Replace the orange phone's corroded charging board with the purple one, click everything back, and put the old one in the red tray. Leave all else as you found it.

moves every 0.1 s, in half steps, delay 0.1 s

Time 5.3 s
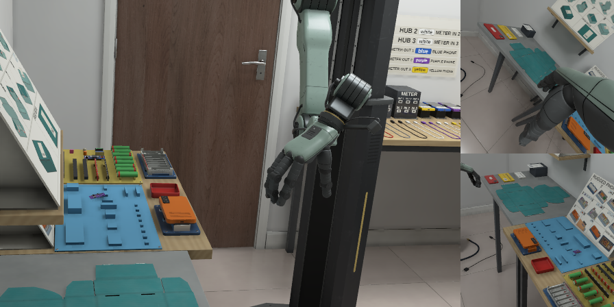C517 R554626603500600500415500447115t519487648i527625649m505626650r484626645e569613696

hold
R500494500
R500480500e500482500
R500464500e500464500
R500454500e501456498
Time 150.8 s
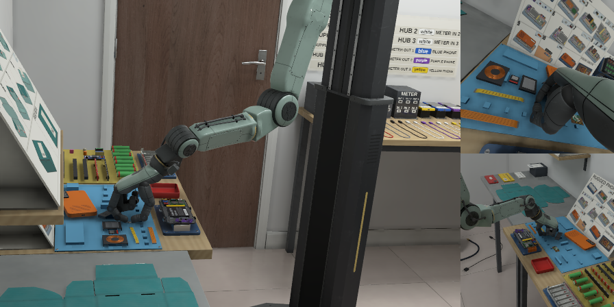C517 R449677659500599488400500500000t522543629i524569631m508553578r487551569e545603723

Rt500498500i500503500m500499505r500498504
Rm500500507r500497507
Rm499500507r500498508
Rm499500506
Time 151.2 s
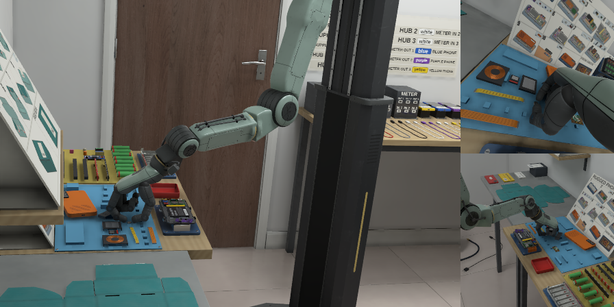C517 R449677659500599488400500500002t522541629i524572631m508553586r487549577e545603723

Rr500500503
Rr500500502
Rm500500501
Rm500500501
R502496501
R503478499
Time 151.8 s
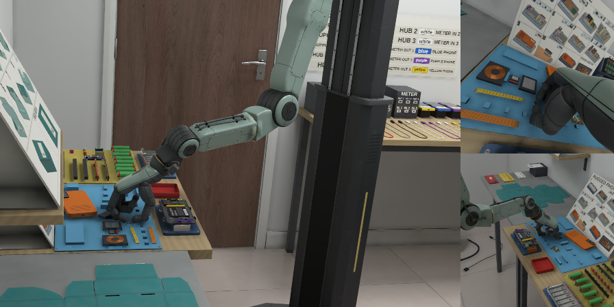C517 R449677659500599488400500500002t522541629i525572631m508552589r487549580e545604723

R510460499
R538454494498504499500
R569460488499508497500
R590476487502512497500
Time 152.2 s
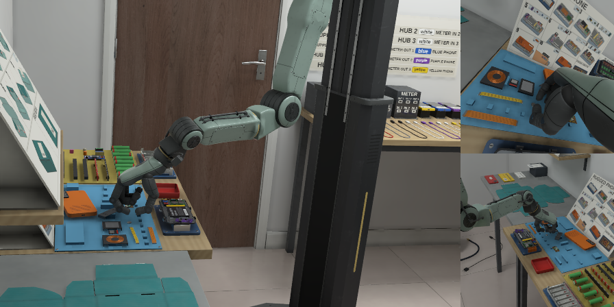C517 R455669658500599487400500503002t522541629i525572631m508552589r487549580e551605726

R598492485500512496500
R594502484500510496500
R584502486500510496500
R566502489499508497500
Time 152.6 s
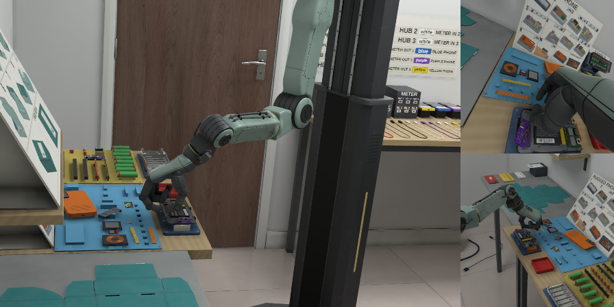C517 R475667655500599488401502511002t522541629i525572631m508552589r487549580e559606732

R545502493499506497500
R523502497
hold
hold
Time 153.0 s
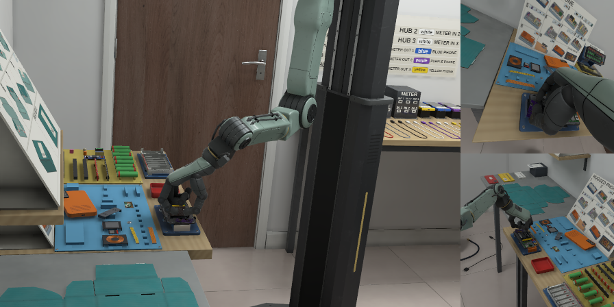C517 R483667654501599487401503515002t522541629i525572631m508552589r487549580e560606733

hold
R499502495497500498500
R498504492491500495500
R498504492490498497500
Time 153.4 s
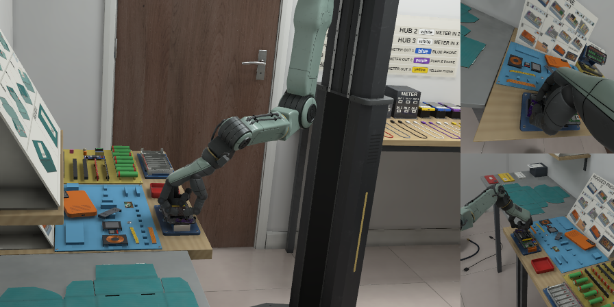C517 R483667653502599485401504515002t522541629i525572631m508552589r487549580e560606733

R499508495492498498500
R499512497495500497500
R501516498
hold
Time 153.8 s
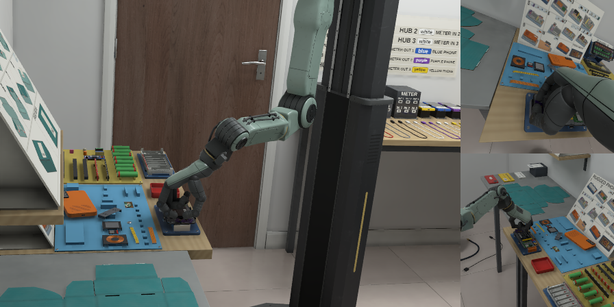C517 R483669652505598480401508514002t522541629i525572631m508552589r487549580e560606733

R500504500
Rt500501500i500498500
Rt500505500i500495500
hold
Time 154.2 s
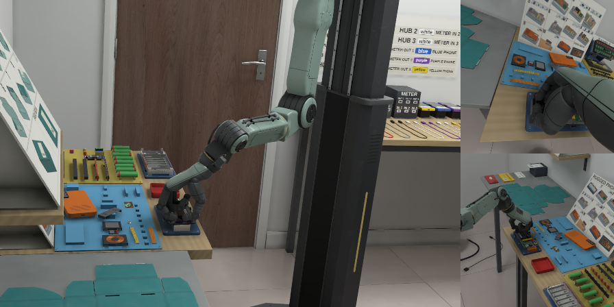C517 R483670652505598480401508514001t522542628i525571631m508552589r487549580e560606733

Ri500495500
Rt500499500i500499500
Rt501501499i501498499r500500499
Rt501503497i501496497m500500497r500500497
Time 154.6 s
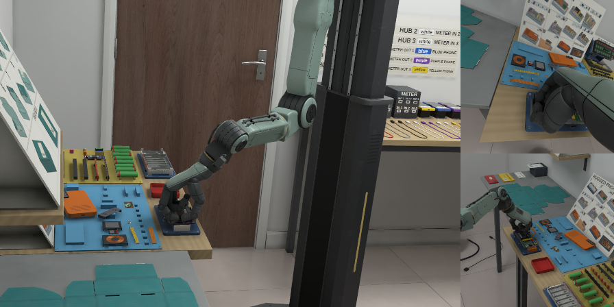C517 R483670652505598480401508514000t522544629i525568631m508552589r487549580e560606733

Rt501505497i501495497m500500496r500500496
hold
R500496500503500502500t501506498m500500496r500500497
R501492498505500503500m500500496r500500497
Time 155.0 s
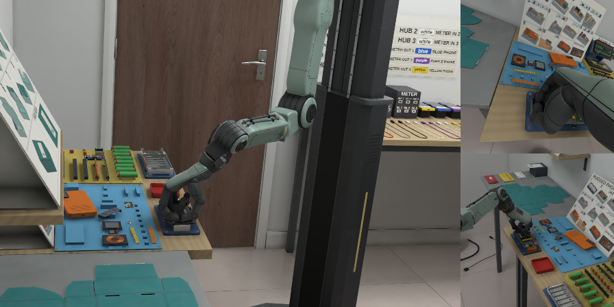C517 R483670652505598481401507514000t522544628i525567630m508553585r487549576e560606733

R499490497505500503500r500500497
R498492499508500502500m500500496r500501497
R498492499508500502500
R501492498506500501500m501500496r500501497
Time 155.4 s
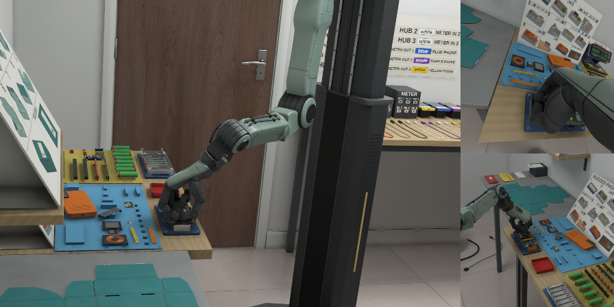C517 R483668652502599486401504514000t522545629i525567631m508553580r487550571e559606731

hold
Rm500501497r500501497
R500500500
hold
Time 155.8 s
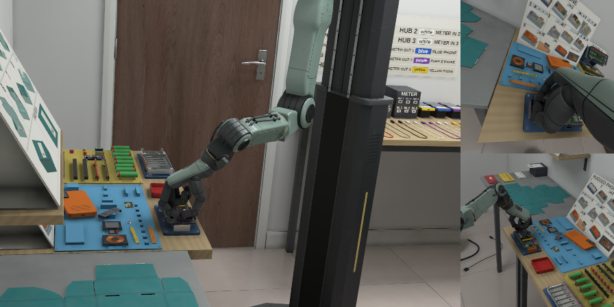C517 R483668652502599488401504515000t522545629i525567631m508553576r487551568e559606731

hold
R499500502500494500500
R501502503500488500500
R502502504499480502500
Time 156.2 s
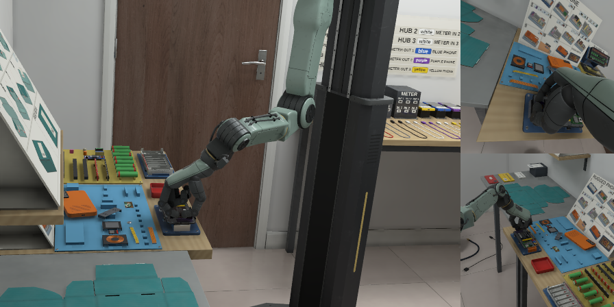C517 R483668652502599488401504510000t522545629i525567631m508554576r487551568e560606732

R502502504499474502500
R500504504500474500500
R501504503500476500500
R501502503500482500500
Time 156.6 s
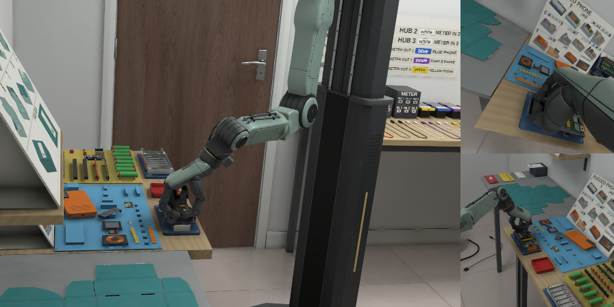C517 R484669653504599489400503491000t522545629i525567631m508554576r487551568e562607735

R501500503500490500500
R502500501500496500500
R500500500
hold
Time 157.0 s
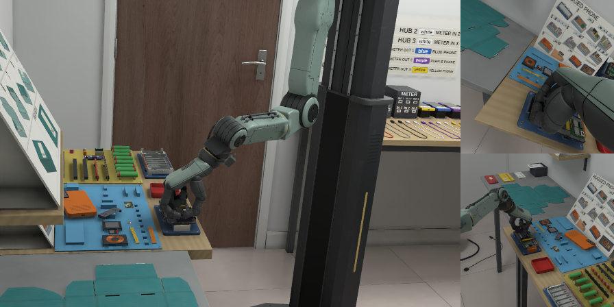C517 R484669653505599489401503486000t522545629i525567631m508554576r487551568e562607736

hold
R500504500
R500508500
R500510500
R500508500
hold
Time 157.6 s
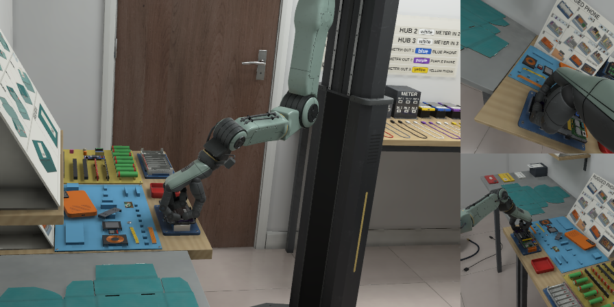C517 R484670653505599489401503486000t522545629i525567631m508554576r487551568e562607736

R499502502
hold
Rt501504498i501496498r500501500
R501500498t500501499i500499499
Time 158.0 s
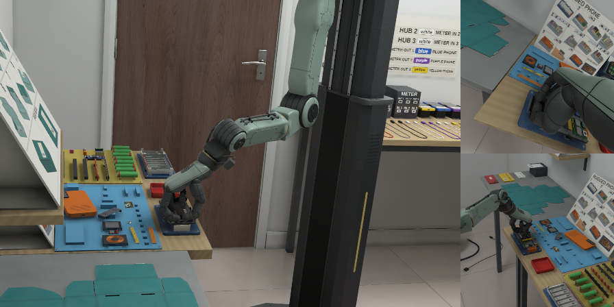C517 R484671653505599489401503486000t522545629i525567631m508554576r487551568e562607736

Rt500499500i500501500r500499500
Rr500499500
R500500500500498500500t500498500i500501500
Rt500497500i499503500m500499503r500499502
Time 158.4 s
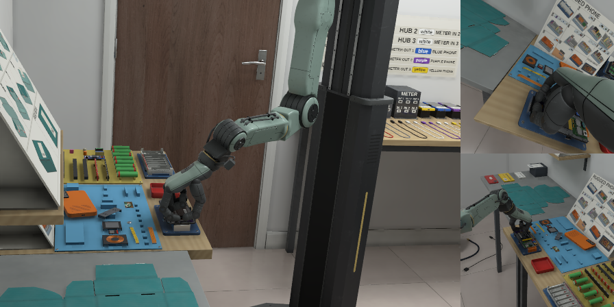C517 R484671653505599489401503486000t522544628i525568631m508554576r487551568e562607736

Ri499504500
hold
Rt500498501
Rt500497501i500503501
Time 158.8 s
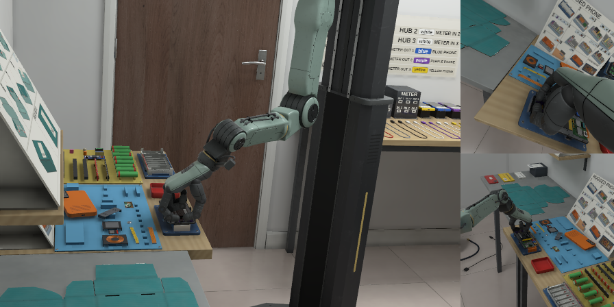C517 R484671653505599489401503485000t522543628i525570630m508553579r487550570e562607736

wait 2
R495488501t500496502i500504502
R486478504500502500500i499504502
R455482514499506502500t500499501i500501501m500500503r500500503
R422492524499510502500t500501499i500499499m500500506r500499506
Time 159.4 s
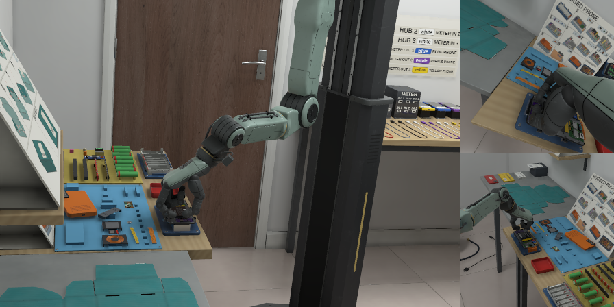C517 R479668654504599489401503487005t522539629i524573632m508553579r487550570e561607735

R403496530499512502500m500500507r500499507
R397500531500512504500m500500507r500499506
R400510530500512504500t500501500r500500504
R412518528500512504500m500500503
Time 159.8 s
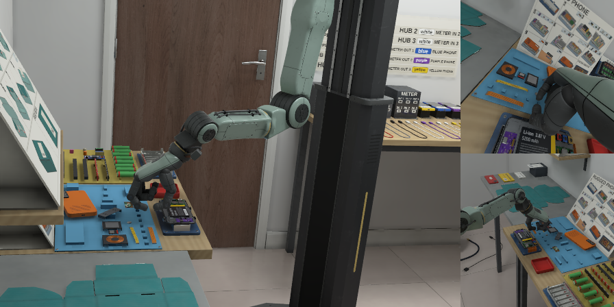C517 R457668661502599487400502496003t522541628i525572631m508552588r487548578e552605729

R443528518501508503500
R474534508501504503500
R492522502
hold
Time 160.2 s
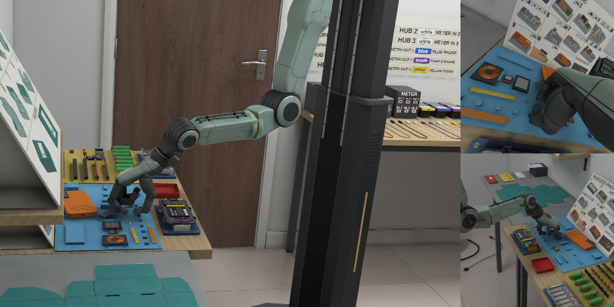C517 R449674663501599487400501500002t522541629i525572631m508552589r487549579e547604726

hold
R503502499
R502502497
R500506484
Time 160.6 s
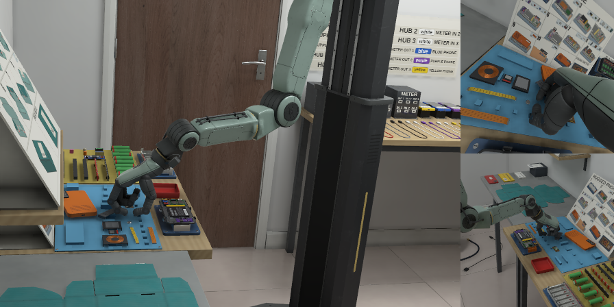C517 R449674663500599488400500500002t522541629i525572631m508552589r487549579e547604726

R500510472502502501500
R501516478
R501518489
R500510496
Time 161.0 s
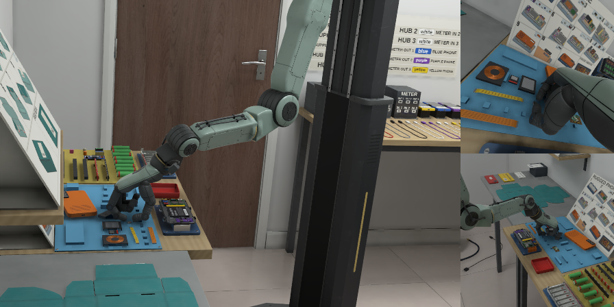C517 R449677659500599488400500501002t522541629i525572631m508552589r487549579e545603723

hold
hold
Rt500501500i500499500
Rt500504500i500495500
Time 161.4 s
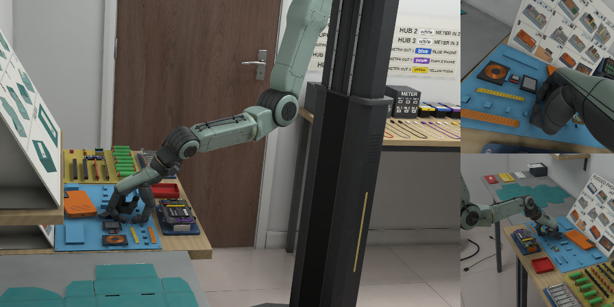C517 R449678658499599488400500501002t522541628i525572630m508552589r487549579e545603723

hold
Rt500504500i500495500
Rt500500499i500499499
Rt500502498i500498498m500500498r500500499
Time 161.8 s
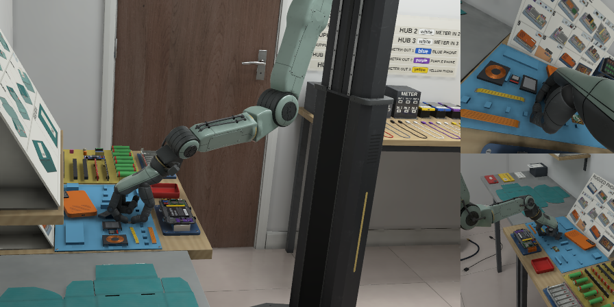C517 R449677658499599488400499501000t522544629i524569631m508552589r487549579e545603723

Ri501497498m500500496r500500496
R500496500t501504499
R500488500i501496499m500500496r500500496
R500484500t500504498m500500496r500500497
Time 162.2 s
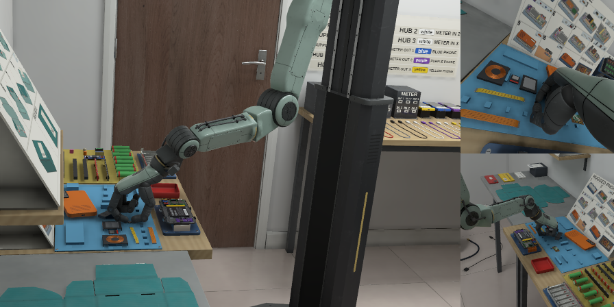C517 R449676658499599488400500501000t523544629i525568631m508552584r487549574e545604723

R500486500t500504498m500500496r500500497
R500492500t500505498i500495498m500500496r500501497
hold
Rm500500496r500501497
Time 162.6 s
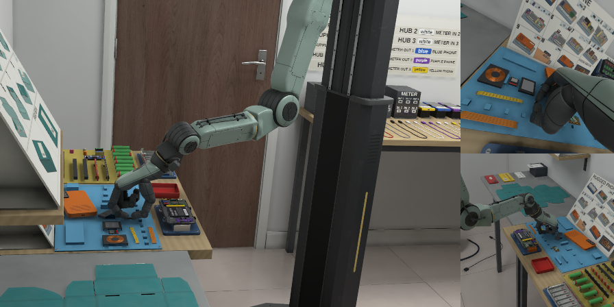C517 R449674659499599488400500501000t522544629i524568631m508553580r487549571e545604723

hold
R500496500m500501497r500501497
R509478500
R523462499
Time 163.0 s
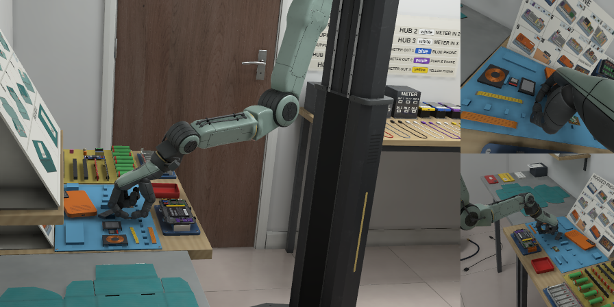C517 R450673659500599488400500501000t522544629i524568631m508553576r487551568e546604724

R556464495
R587478492
R603490492
R608498492
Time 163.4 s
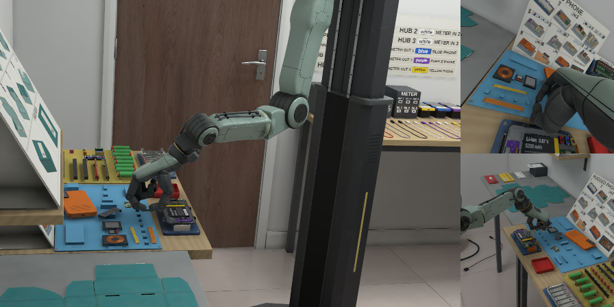C517 R466667657499599488400499501000t522544629i524568631m508554576r487551568e556606731

R603504492
R594504493
R570508494
R544510495
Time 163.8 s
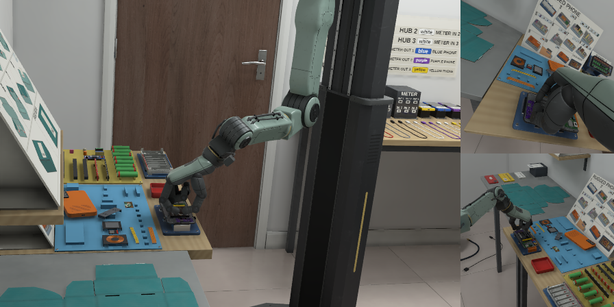C517 R486667656498599488400499501000t522544629i524568631m508554576r487551568e564607739

R522508498
R507504499
R501500498499498497500
R498500499
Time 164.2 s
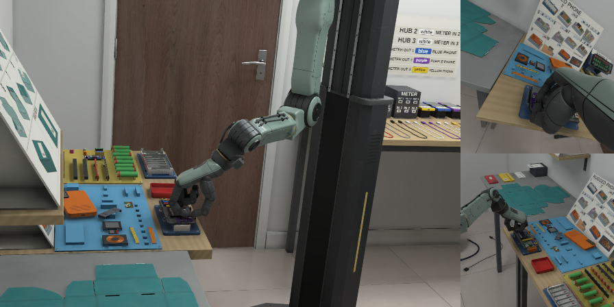C517 R489668656500599488400500500000t522544629i524568631m508554576r487551568e565607740

hold
R500500500
R500504500
R502506501
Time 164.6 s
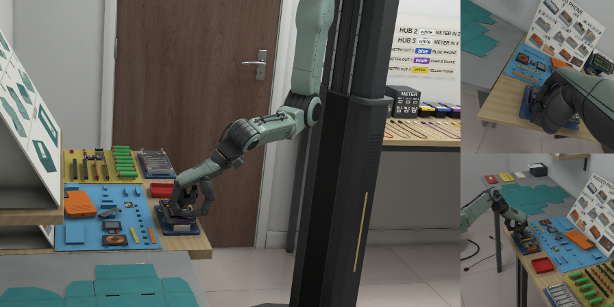C517 R489669656500599488400500500000t522544629i524568631m508554576r487551568e565607740

R502508501
R500508500500502500500t501503498i501497498r500501500
Rt500501499i500499499
Rt500499500i500501500r500499500
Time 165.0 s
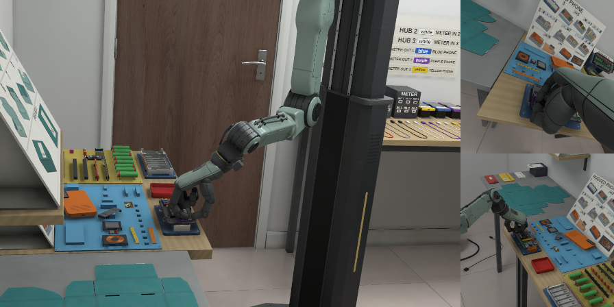C517 R489670656500599488400500501000t522544629i524568631m508554576r487551567e565607740

Rr500499500
R502500501t500499500i500502500
Rt500497500i500503500m500499506r500499505
Rt500498500m500500507r500498507
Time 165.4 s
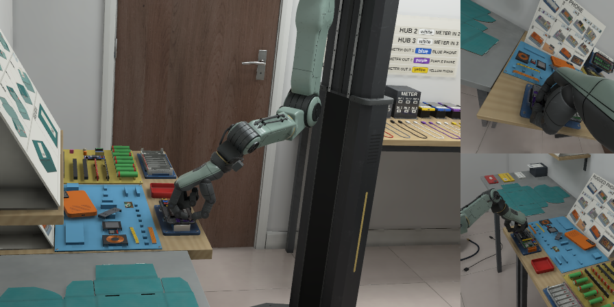C517 R489670656500599488400500501000t522542629i524570631m508553577r487550569e565607740

Rm500500507r500498508
Rm500500507r500499507
Rm500499506
hold
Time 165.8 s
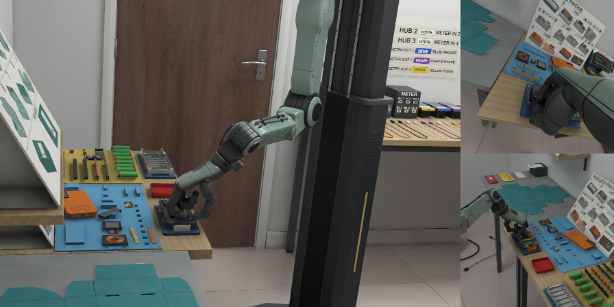C517 R489670656500599488400500501002t522541629i524572631m508552587r487548578e565607740

Rm500500502r500500501
hold
R498498499
R498490499
R493482496500498500500
R467484486500494500500
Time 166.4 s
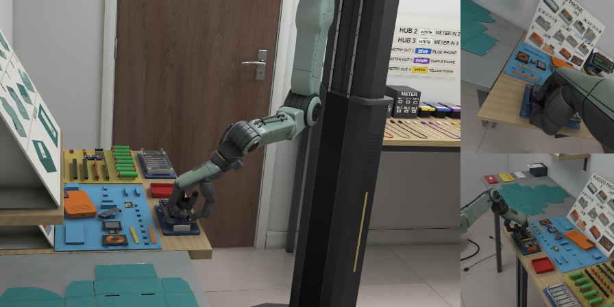C517 R489669656500599488400500501002t522541629i524572631m508552589r487548579e565607740

R440492473501490498500
R422498463501488498500
R414500460501486498500
R414500460500486500500
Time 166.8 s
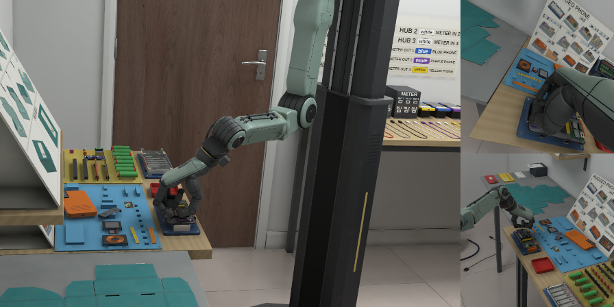C517 R475667649502599489400501493002t522541629i524572631m508552589r487548579e555606728

R416500461498486499500
R425512466498486499500
R438526472500490500500
R464532482499494502500
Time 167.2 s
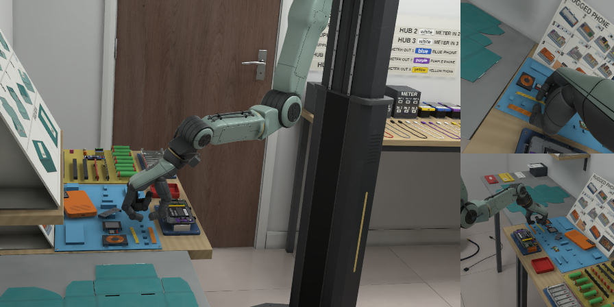C517 R458669641505599489402503482002t522541629i524572631m508552589r487548579e543602717

R486528492499498502500
R500518500
hold
hold
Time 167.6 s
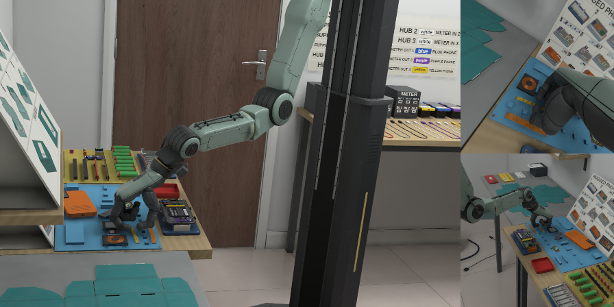C517 R455674640505599489402503481002t522541629i524572631m508552589r487548579e541601716

hold
R498512499
R498520499t500502500i500498500
R500514500t500505500i500494500
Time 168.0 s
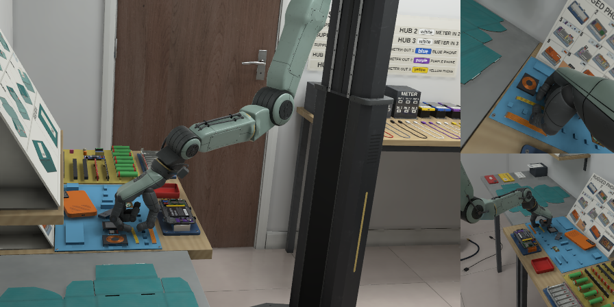C517 R455677640505599489402503481002t522541629i524571631m508552589r487548579e540601715

hold
Rt500504500i501494500
Rt500503500i501495499
Rt500500499i500498498m500500499
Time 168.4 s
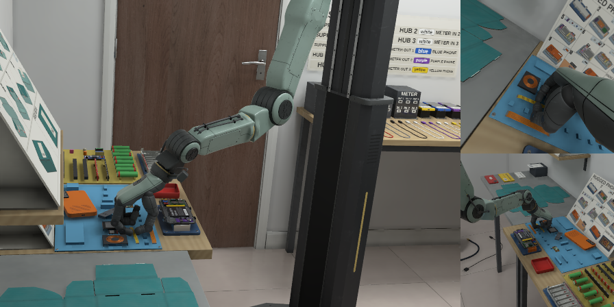C517 R455677639505599489402502481000t522545629i525566632m508552589r487548579e540601715

Rm500500498r500501498
R500496500i500500499m500500497r500501497
R500488500m500500497
R500484500499498502500i500499500r500500498
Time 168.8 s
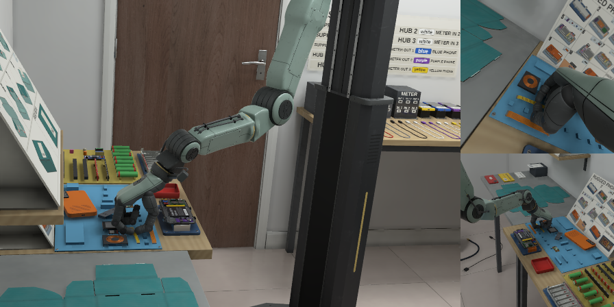C517 R455676640505599489402503481000t522545628i525565630m508552587r487549577e541601715

R500486500
R500492500500500500500
Rt500501500
hold
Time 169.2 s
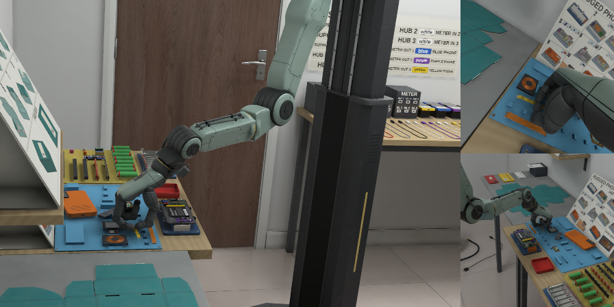C517 R455674640504599489402502480000t522545628i525564630m508552585r487549576e541601716

hold
R504478505m500500499
R511458513
R533458535500504500500
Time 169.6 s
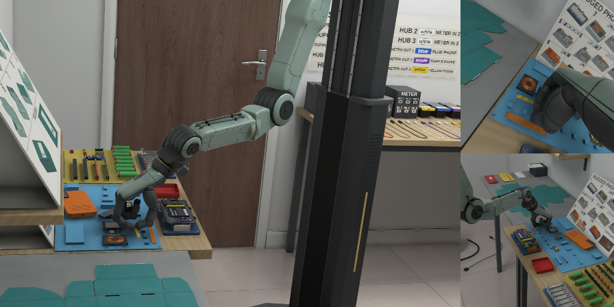C517 R455671640504599489402502480000t522545628i525564630m508552585r487549576e543602718

R556470559500506500500
R570484575500506500500
R573496578501506498500
R574502577501506498500
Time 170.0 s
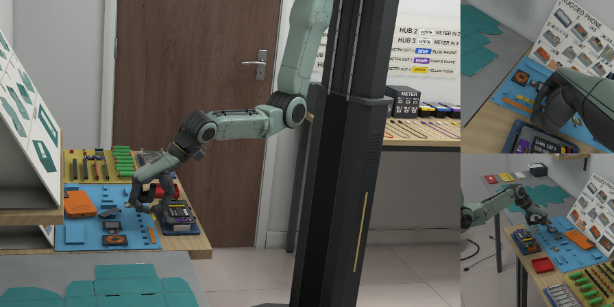C517 R467665653503599488401501484000t522545628i525564630m508552584r487549576e557606732

R569506574
R556514559501504498500
R542520544
R523520525500502500500
